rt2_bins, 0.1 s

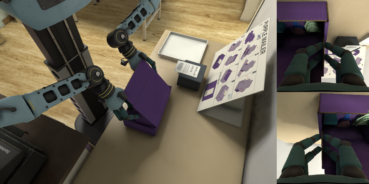R 406 -84 927, 62 17 -77, -28 96 -2, 3, tips 19 -12 130, 19 7 129, -19 7 130, -19 -12 128. L 354 112 928, 62 17 -76, -24 97 1, 0, tips 19 10 129, 19 -4 129, -19 -5 130, -19 8 131. Base. Camera 626 -309 1535, -36 43 -83, 80 59 -5

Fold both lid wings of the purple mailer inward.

0 128 128 128 128 128 128 214 128 128 128 128 131 129 128 131 129 128 128 128 128 128 128 128 128 128 255 128 128 128 128 128 128 128 128 128 128 128 128 128 128 128
